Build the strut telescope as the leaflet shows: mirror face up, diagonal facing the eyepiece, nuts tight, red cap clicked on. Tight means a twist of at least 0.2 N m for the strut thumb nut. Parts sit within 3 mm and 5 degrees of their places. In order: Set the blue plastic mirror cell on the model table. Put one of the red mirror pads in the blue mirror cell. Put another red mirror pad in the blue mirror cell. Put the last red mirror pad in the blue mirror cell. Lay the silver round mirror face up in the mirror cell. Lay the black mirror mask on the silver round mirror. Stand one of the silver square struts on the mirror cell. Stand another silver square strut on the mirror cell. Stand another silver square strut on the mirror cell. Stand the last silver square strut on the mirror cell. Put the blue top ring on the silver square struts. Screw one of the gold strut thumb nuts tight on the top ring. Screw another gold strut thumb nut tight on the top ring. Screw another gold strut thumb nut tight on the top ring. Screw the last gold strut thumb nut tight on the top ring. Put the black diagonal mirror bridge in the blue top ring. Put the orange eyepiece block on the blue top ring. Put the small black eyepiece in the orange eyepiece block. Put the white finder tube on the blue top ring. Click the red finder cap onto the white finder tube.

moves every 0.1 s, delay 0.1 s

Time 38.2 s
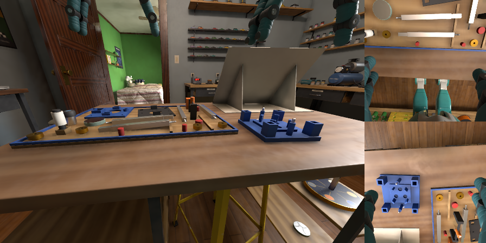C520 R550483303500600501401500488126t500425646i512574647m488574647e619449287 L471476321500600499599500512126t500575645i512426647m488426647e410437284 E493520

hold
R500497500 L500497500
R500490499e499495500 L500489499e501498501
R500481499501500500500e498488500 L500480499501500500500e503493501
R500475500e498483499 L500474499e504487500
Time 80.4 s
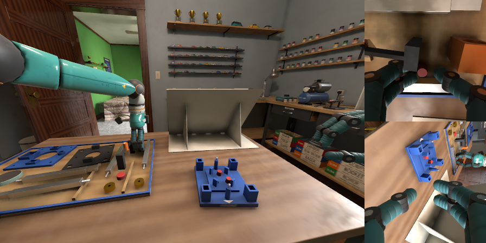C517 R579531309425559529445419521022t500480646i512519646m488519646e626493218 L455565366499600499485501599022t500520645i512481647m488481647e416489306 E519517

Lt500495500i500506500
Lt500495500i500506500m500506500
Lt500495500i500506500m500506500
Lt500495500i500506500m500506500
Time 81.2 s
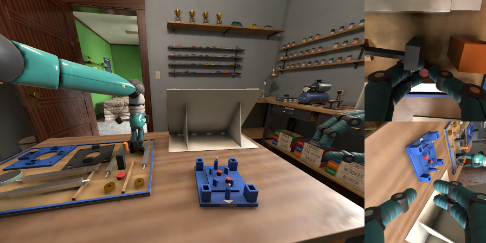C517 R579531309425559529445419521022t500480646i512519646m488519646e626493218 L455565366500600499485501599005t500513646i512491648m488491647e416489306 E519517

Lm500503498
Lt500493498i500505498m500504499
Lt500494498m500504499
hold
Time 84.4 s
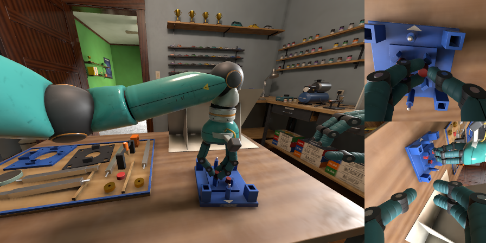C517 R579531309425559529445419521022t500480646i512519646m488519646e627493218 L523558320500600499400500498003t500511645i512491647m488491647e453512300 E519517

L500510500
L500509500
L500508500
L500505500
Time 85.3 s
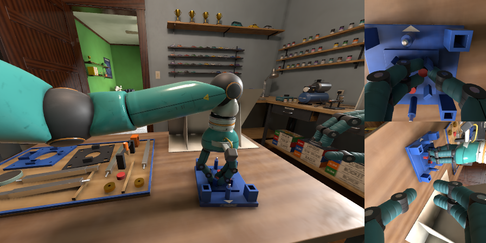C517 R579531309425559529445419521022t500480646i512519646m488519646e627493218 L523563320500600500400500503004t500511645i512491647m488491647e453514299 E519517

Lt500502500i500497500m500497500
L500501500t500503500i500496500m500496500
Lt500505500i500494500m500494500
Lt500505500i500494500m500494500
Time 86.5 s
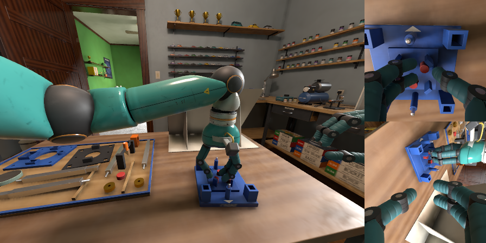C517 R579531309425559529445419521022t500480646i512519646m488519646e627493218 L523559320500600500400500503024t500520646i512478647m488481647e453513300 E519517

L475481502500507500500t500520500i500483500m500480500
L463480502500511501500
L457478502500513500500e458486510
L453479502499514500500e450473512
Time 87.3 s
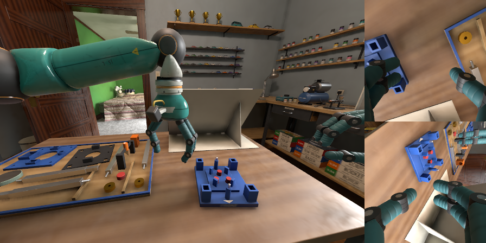C517 R579531309425559529445419521022t500480646i512519646m488519646e627493218 L490543321500600500408500538067t500543646i512458647m488459647e421497305 E519517

L456501502500519500500
L456503502500519500500
L458503502499518500500
L458504501499518501500
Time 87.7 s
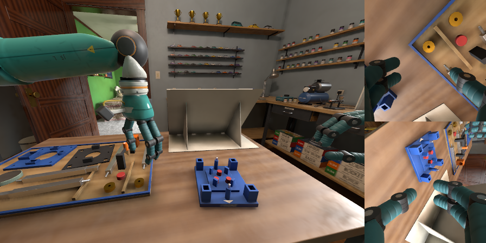C517 R579531309425559529445419521022t500480646i512519646m488519646e627493218 L471543321500600500422500562067t500543646i512458647m488459647e402493299 E519517

L457504502500518501500
L457504502500519500500
L458503502500519500500
L457503501500518500500
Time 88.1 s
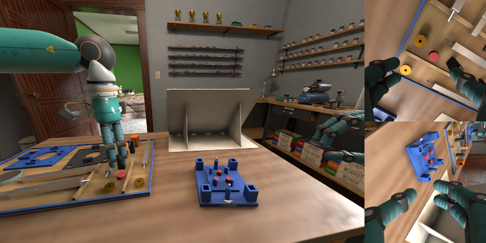C517 R579531309425559529445419521022t500480646i512519646m488519646e626493218 L452545322500600500442500581067t500543646i512458647m488459647e387487290 E519517

L457504502500518500500e473483475
L457504502500519500500
L457504501500519500500
L457503502500518500500
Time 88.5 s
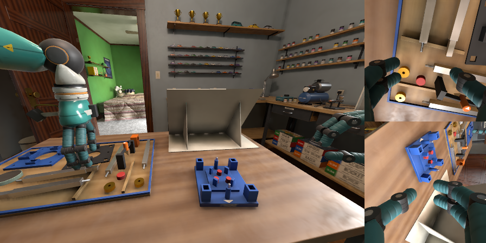C517 R579531309425559529445419521022t500480646i512519646m488519646e627493218 L434547322500600500467500594067t500543646i512458647m488459647e375479280 E519517

L457503502500519501500
L457503502500519501500
L455504501500519500500
L454505501499518500500
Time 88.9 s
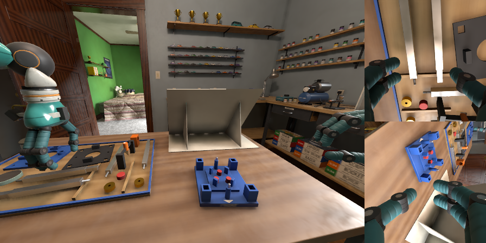C517 R579531310425559529445419521022t500480646i512519646m488519646e627493218 L415548323500600500494500600067t500543646i512458647m488459647e369467270 E519517

L452505502500518500500
L450506502500519500500
L448506502500519500500
L448506502500518500500
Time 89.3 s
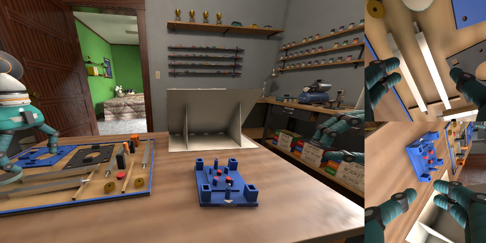C517 R579531309425559529445419521022t500480646i512519646m488519646e627493218 L394551323500600499521501598067t500543646i512458647m488459647e367457264 E519517

L451506502500517500500
L457506501500516500500
L465504501500513500500
L475503501500509501500
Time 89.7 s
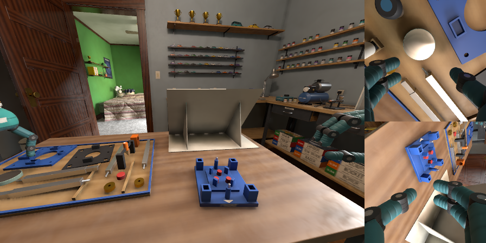C517 R579531309425559529445419521022t500480646i512519646m488519646e627493218 L373553323501600499544501590067t500543646i512458647m488459647e367454262 E519517

L488502501
hold
hold
L502509500500501500500
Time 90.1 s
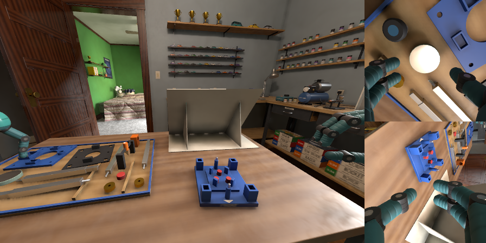C517 R579531309425559529445419521022t500480646i512519646m488519646e627493218 L368554324500600499549501587067t500543646i512458647m488459647e367454262 E519517

L502519501
L501522501500500500500
L500518501
L500516501
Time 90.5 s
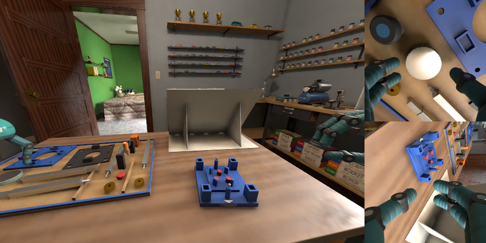C517 R579531310425559529445419521022t500480646i512519646m488519646e627493218 L369561324500600499550501587067t500543646i512458647m488459647e366460263 E519517

L501516500
L501510500
hold
L500500500
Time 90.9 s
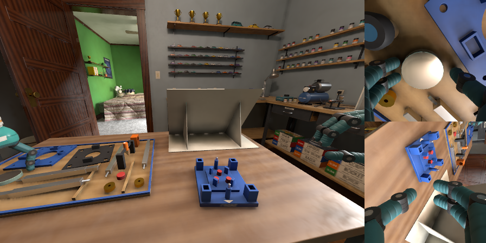C517 R579531310425559529445419521022t500480646i512519646m488519646e627493218 L369566324500600499550501587067t500543646i512458647m488459647e366465263 E519517

Lt500496500i500504500m500504500
Lt500495500i500505500m500505500
Lt500495500m500505500
Lt500495500i500505500m500505500
Lt500495500i500505500m500505500
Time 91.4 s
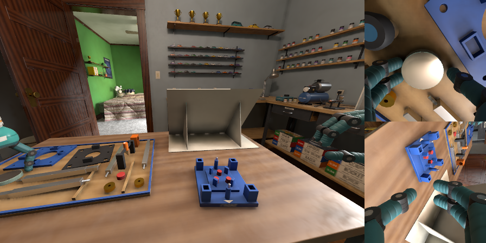C517 R579531309425559529445419521022t500480646i512519646m488519646e627493218 L369566324500600499550501587059t500538646i512462647m488463647e366465263 E519517

Lt500495500i500505500m500505500
Lt500495500i500505500m500505500
Lt500496499i500503499m500502499
Lt500490498i500507499m500507499
Lt500485496i500511498m500511498
Lt500484496i500512498m500512498
Lt500484496i500514497m500513497
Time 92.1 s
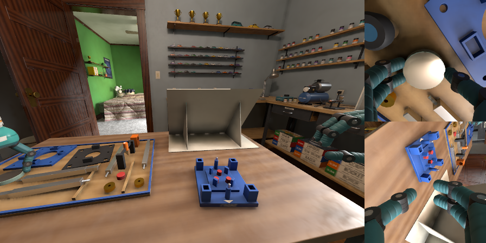C517 R579531309425559529445419521022t500480646i512519646m488519646e627493218 L369566324500600499550501587050t500533645i512466647m488466647e366465263 E519517

hold
hold
L500492500m500513498
L502485500
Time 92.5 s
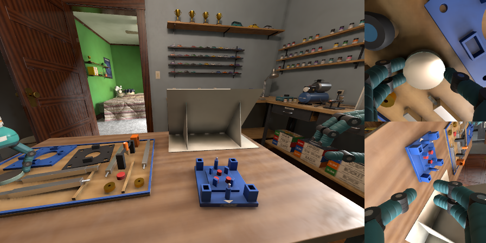C517 R579531310425559529445419521022t500480646i512519646m488519646e627493218 L369566324500600499550501587050t500533645i512466647m488467646e366465263 E519517

L509481500500501500500
L518482499500503500500
L531484500500506500500
L544488499500508500500
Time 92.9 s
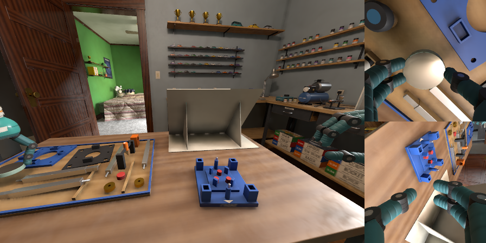C517 R579531310425559529445419521022t500480646i512519646m488519646e627493218 L375558324500600499552501585050t500533645i512466647m488467646e366459263 E519517

L551492499500509500500
L553495499500510500500
L554497499499511500500
L555498499500511499500
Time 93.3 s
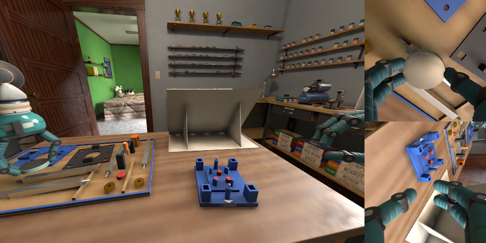C517 R579531309425559529445419521022t500480646i512519646m488519646e627493218 L397555324499600499564501577050t500533645i512466647m488467646e367461264 E519517

L554498499500511499500
L554497498500511500500
L553497499500511500500e514527523
L554498499500511499500
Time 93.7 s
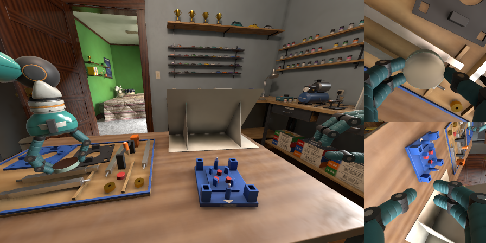C517 R579531309425559529445419521022t500480646i512519646m488519646e627493218 L420554323500600499576501565050t500533645i512466647m488467646e369473272 E519517

L554498499500510499500
L554497498500510500500
L553497498500511500500
L555497499500511500500
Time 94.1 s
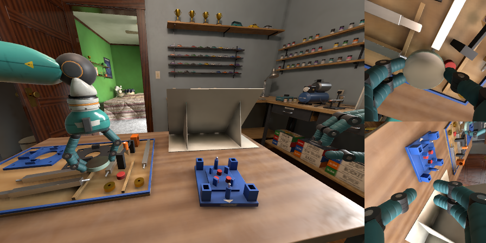C517 R577530307425559531445419522022t500480646i512519646m488519646e623493214 L442552323500600499586500550050t500533645i512466647m488467647e377484284 E519517

L553498499500511500500
L554498498500511500500
L554497499500511500500
L554497499500510499500
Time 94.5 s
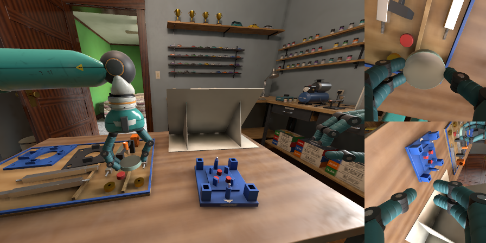C517 R577530307425559531445419522022t500480646i512519646m488519646e623493214 L466551322500600499594500535050t500533645i512466647m488467647e393494296 E519517

L553498499500510499500
L553500498500510500500
L554502498500510500500
L554504499500509500500
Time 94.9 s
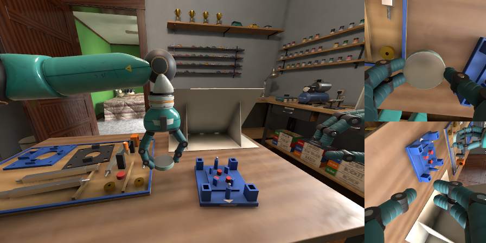C517 R577530307425559531445419522022t500480646i512519646m488519646e623493214 L489551321500600499598500520050t500533645i512466647m488467647e414498304 E519517

L553505499500509500500
L552506498501509499500
L550506498501508499500
L546505499500507499500
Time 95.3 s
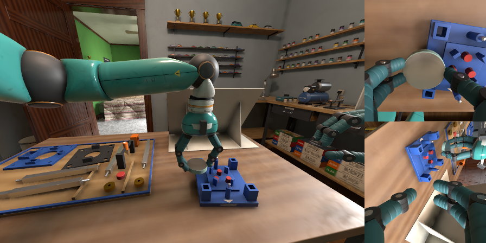C517 R577530307425559531445419522022t500480646i512519646m488519646e623493214 L512554321500600499600500507050t500533645i512466647m488467647e437499307 E519517

L537504499500506500500
L527503499501504500500
L515502500501502499500
hold
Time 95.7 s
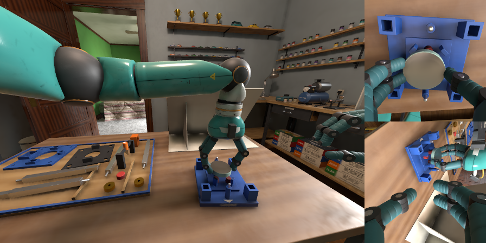C517 R577530307425559531445419522022t500480646i512519646m488519646e623493214 L527555320499600499600501499050t500533645i512466647m488467647e453498305 E519517

hold
hold
L500503499
L500506499
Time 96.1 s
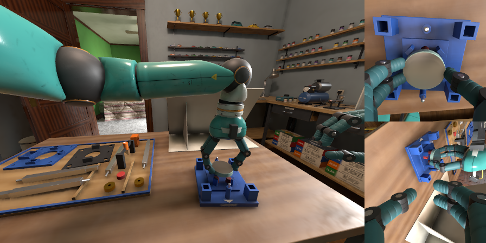C517 R577530307425559531445419522022t500480646i512519646m488519646e623493214 L527555320500600499600500499050t500533645i512466647m488467647e454498305 E519517

L500507499
L500505500
L500505500
L500506500
